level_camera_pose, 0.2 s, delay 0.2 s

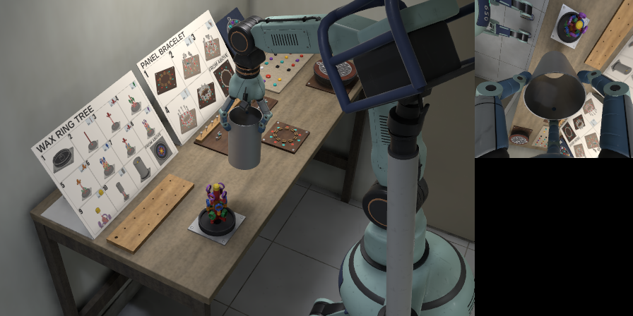R 30 899 1195, -1 100 2, -81 -2 58, 83, tips 0 -48 146, 43 25 146, -44 25 147. Base. Camera 1186, 1 65 76, 100 -1 0
R508725549499600502419498558083t500500500i500500500m500500500 B500500500

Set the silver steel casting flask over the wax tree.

R494721530499600501424499564068t500524495i469483491m531482492
